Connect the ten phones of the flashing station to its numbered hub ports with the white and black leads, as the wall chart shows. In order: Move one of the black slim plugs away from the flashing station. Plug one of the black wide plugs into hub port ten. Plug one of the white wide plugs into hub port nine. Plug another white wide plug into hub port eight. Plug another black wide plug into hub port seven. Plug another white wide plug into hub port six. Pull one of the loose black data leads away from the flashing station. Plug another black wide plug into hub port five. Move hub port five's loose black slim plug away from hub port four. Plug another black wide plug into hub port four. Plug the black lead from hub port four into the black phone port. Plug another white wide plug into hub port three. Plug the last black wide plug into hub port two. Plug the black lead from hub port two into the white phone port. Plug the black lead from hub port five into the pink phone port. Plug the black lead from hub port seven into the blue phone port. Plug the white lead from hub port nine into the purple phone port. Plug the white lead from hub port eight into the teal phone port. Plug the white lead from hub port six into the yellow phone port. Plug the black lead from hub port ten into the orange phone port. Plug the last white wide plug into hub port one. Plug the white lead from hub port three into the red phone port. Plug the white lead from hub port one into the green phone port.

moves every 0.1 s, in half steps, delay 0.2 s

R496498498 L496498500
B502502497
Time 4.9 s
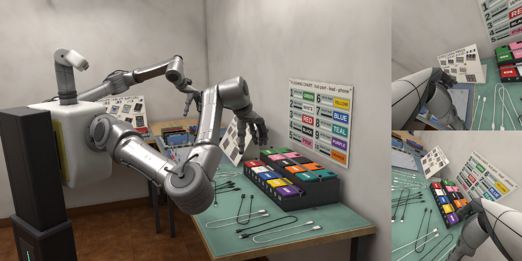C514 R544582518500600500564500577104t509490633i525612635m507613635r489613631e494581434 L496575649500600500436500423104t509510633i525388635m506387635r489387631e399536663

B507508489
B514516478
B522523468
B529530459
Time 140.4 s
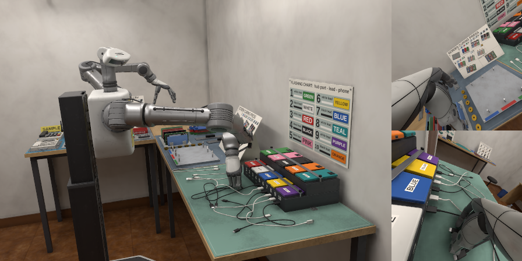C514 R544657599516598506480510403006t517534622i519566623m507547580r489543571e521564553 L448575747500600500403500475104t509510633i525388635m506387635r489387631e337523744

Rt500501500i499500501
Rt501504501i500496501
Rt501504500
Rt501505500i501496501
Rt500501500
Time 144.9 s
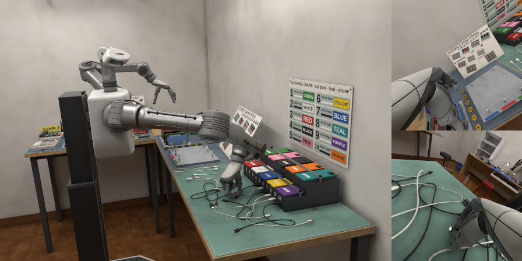C514 R537657574515599494419509443000t518539622i519562623m507548568r489546561e514566530 L448575747500600500403500475104t509510633i525388635m506387635r489387631e337523745

hold
Rt500499500i500501500
Rt500498500i500502500
Rt499496500i499503500
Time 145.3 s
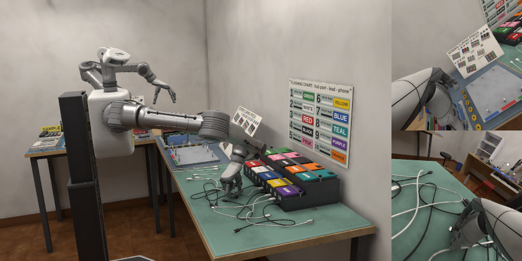C514 R537657574515599494419509443001t518538622i519562623m507548568r489546561e514566530 L448575747500600500403500475104t509510633i525388635m506387635r489387631e337523745

hold
Rt500498500i500502500
Ri500501500m500499505r500499504
Rm500499506r500498507
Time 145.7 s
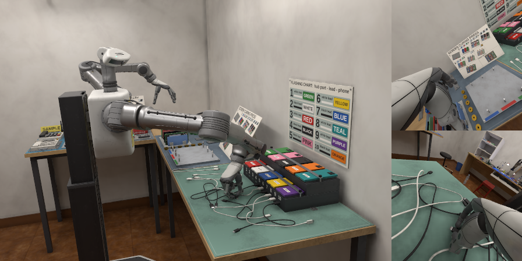C514 R536657574515599494419509443006t517535622i518565623m507548568r489546561e514566530 L448575747500600500403500475104t509510633i525388635m506387635r489387631e337523745

Ri500501500m500500506r500497507
R500498498m500500507r500499506
R500490498m500500506r500500504
R498478499m500499504
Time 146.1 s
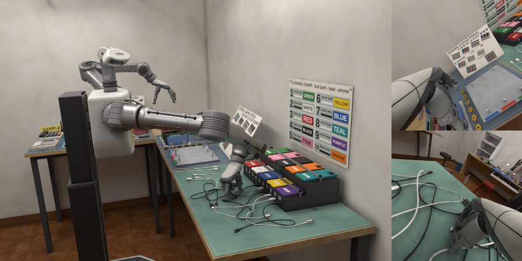C514 R536657574515599494419509443006t517534622i519566623m507547573r489544566e514566530 L448575747500600500403500475104t509510633i525388635m506387635r489387631e337523744

R498456499m500500502
R499440502500492500500
R497442513498462500500
R493456524498434500500e511456528
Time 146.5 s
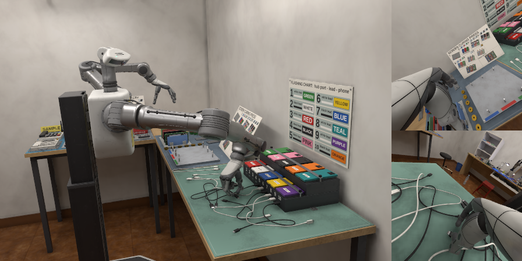C514 R536654574515599494419509442007t517534622i519567623m507547579r489544571e514564528 L448575747500600500403500475104t509510633i525388635m506387635r489387631e337523744

R491476533497420503500
R492492535495412503500
R492498535496410501500
R492498535496412499500
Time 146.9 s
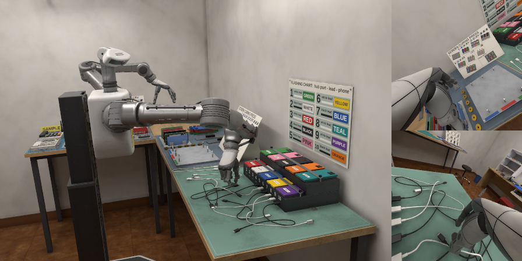C514 R536643579516599500450508414007t517534622i519567623m507547580r489544571e516555532 L448575747500600500403500475104t509510633i525388635m506387635r489387631e337523745

R492498535496412499500
R492500537496412499500
R491506539496420499500
R491512541498436499500
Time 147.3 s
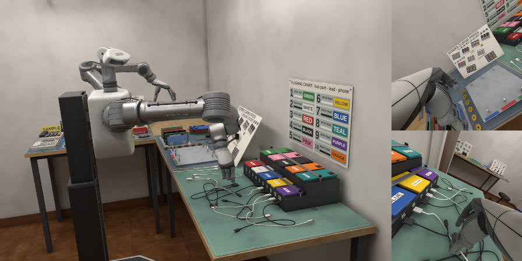C514 R534643588513599507515505401007t517534622i519567623m507547580r489544571e517550538 L448575747500600500403500475104t509510633i525388635m506387635r489387631e337523745

R492516537500462498500
R494516528502484500500
R497508513502496500500
hold
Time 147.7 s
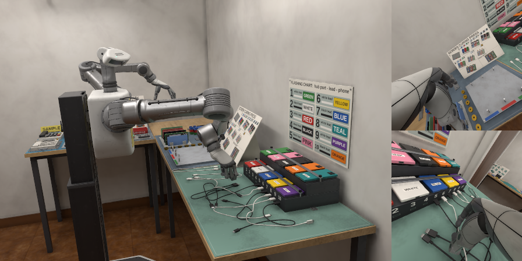C514 R533645597510599510559502419007t517534622i519567623m507547580r489544571e518549542 L448575747500600500403500475104t509510633i525388635m506387635r489387631e337523745

R497498497
hold
R500500498500500500500
hold
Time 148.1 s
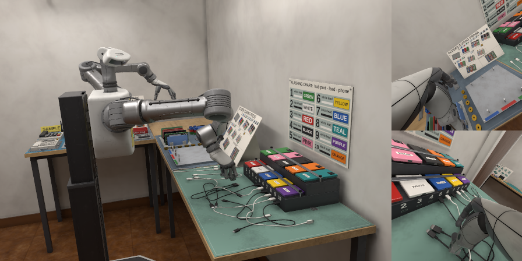C514 R532646599510599510560503420007t517534622i519567623m507547580r489544571e519550543 L448575747500600500403500475104t509510633i525388635m506387635r489387631e337523745

hold
hold
R507510504505504503500
R515526511510506506500
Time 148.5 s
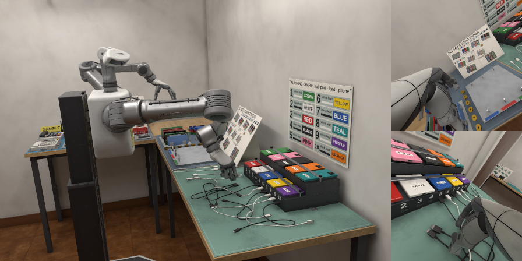C514 R532646599510599510560503420007t517534622i519567623m507547580r489544571e519550543 L448575747500600500403500475104t509510633i525388635m506387635r489387631e337523745

R520542514512508507500
R517548512510508508500e504532507
R510538506
R502522500
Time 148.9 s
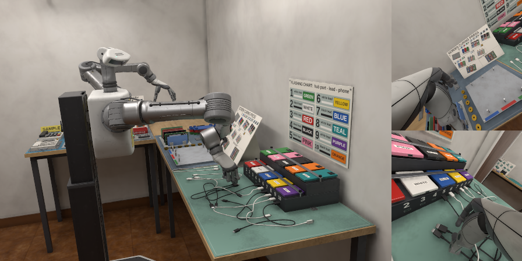C514 R535652601506599515557509418007t517534622i519567623m507547580r489544571e519554543 L448575747500600500403500475104t509510633i525388635m506387635r489387631e337523745

hold
R497502497502500500500
Ri499500501
hold
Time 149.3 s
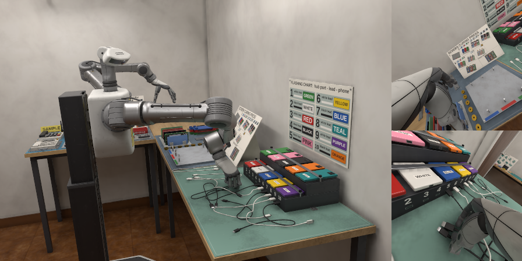C514 R537657602505598517555512417007t517534622i519567623m507547580r489544571e519557545 L448575747500600500403500475104t509510633i525388635m506387635r489387631e337522744

Rt500501500
Rt501505500i500497501
hold
Rt501505500i501497501
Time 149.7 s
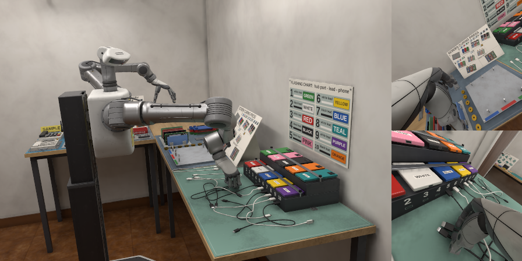C514 R537657602505598518555512417006t517534622i518566623m507547580r489544571e519557544 L448575747500600500403500475104t509510633i525388635m506387635r489387631e337522745

Rt501505500i501496501
Rt501505500i500496501
Rt501505500i500496501
Rt500501500i499500500
